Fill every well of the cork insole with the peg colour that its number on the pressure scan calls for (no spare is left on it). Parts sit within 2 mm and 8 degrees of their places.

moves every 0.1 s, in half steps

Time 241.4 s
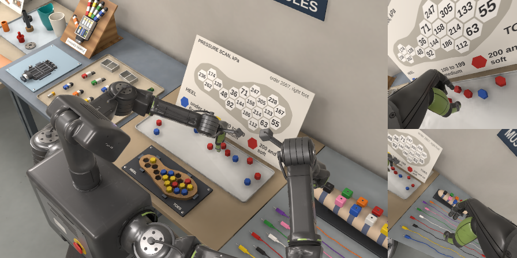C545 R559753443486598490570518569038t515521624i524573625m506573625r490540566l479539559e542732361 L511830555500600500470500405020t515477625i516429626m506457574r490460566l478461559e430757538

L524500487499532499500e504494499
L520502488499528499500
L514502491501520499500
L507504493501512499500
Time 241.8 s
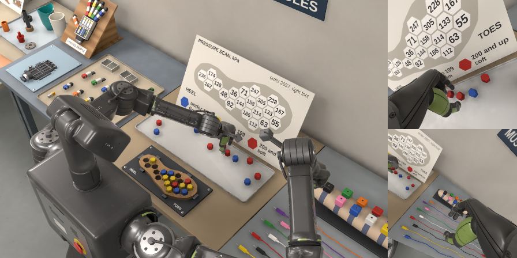C545 R559753443486598490570518569038t515521624i524573625m506573625r490540566l479539559e542732361 L517831552500600500448500414020t515477625i516429626m506457574r490460566l478461559e431756537

L500504497
hold
L497498500
hold
L497500500t500494500i500506500
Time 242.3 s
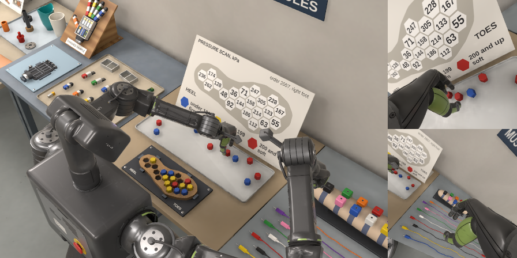C545 R559753443486598490570518569038t515521624i524573625m506573625r490540566l479539559e542732361 L517831552500600500447500415020t515477625i516429626m506457574r490460566l478461559e431756537

L499514499500502500500
L500526500t500494500i500506500
L500520500t500495500i500506500
Lt500495500i500506500
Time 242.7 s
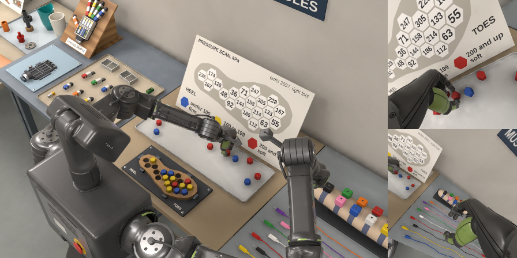C545 R559753443486598490570518569038t515521624i524573625m506573625r490540566l479539559e542732361 L517835552500600500446500416011t515471625i516435626m506457574r490460566l478461559e432759536

Lt500495500i500507500
Lt500497499i500504499
Lt500495498i501506498m500500498r500500498l500500499
Lm500500497r500500497l501500497
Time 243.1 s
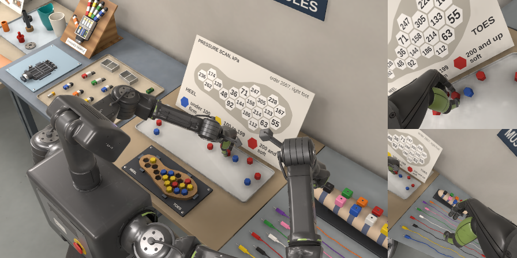C545 R559753443486598490570518569038t515521624i524573625m506573625r490540566l479539559e542732361 L518836552500600500446500416007t515470625i515438626m506457574r490460566l478461559e432759536

hold
L497494500i500504499m500500497r500500497
L497482500m500500497r500499498l500499498
L496470499
